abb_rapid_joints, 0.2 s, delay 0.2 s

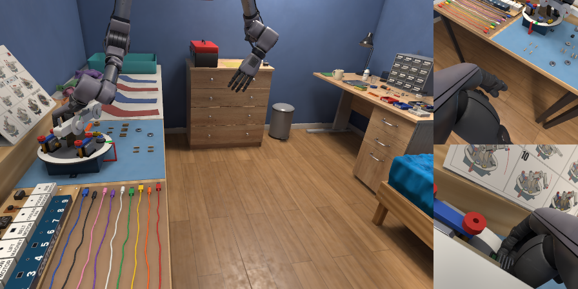R joints -1 14 67 -24 -79 118, 324 -505 93, 2 -5 -100, -36 -93 4, 15, tips 14 31 124, 22 61 126, 5 62 124, -12 43 56, -28 40 51. L joints -35 26 138 51 -86 0, 181 209 268, -53 -26 -81, -77 55 32, 96, tips 15 12 123, 26 -105 124, 5 -106 125, -16 -106 122, -40 -102 103. Torso joints 772. Base. Camera 1364 -142 568, -86 20 -46, 20 98 5
T_ROB_R: MoveAbsJ [-1.3,13.9,66.9,-23.5,-79.3,117.7], vmax, fine, tool0;
T_ROB_R: g_MoveTo 15.4;
T_ROB_R: Set_thumb [14.4,30.9,124.0];
T_ROB_R: Set_index [21.7,61.0,125.7];
T_ROB_R: Set_middle [5.0,61.7,124.4];
T_ROB_R: Set_ring [-11.8,42.8,55.7];
T_ROB_R: Set_little [-27.7,40.1,51.2];
T_ROB_L: MoveAbsJ [-34.5,25.5,137.5,51.2,-85.9,-0.2], vmax, fine, tool0;
T_ROB_L: g_MoveTo 96.0;
T_ROB_L: Set_thumb [15.0,12.0,123.1];
T_ROB_L: Set_index [25.9,-105.4,124.4];
T_ROB_L: Set_middle [5.0,-106.2,125.3];
T_ROB_L: Set_ring [-16.1,-106.3,121.7];
T_ROB_L: Set_little [-39.7,-102.0,103.2];
Set_torso [772.1];
Set_base [0.0,0.0,0.0];

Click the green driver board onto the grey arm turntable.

T_ROB_R: MoveAbsJ [-1.2,13.4,64.8,-24.0,-78.2,118.3], vmax, fine, tool0;
T_ROB_R: g_MoveTo 0.9;
T_ROB_R: Set_thumb [19.9,68.7,106.2];
T_ROB_R: Set_index [19.7,39.3,116.7];
T_ROB_R: Set_middle [5.0,44.6,116.5];
T_ROB_R: Set_ring [-11.6,42.4,56.0];
T_ROB_R: Set_little [-27.5,40.2,51.1];
T_ROB_L: MoveAbsJ [-34.9,26.5,138.0,51.6,-85.4,0.4], vmax, fine, tool0;
Set_torso [770.5];
Set_base [0.0,-0.1,0.0];
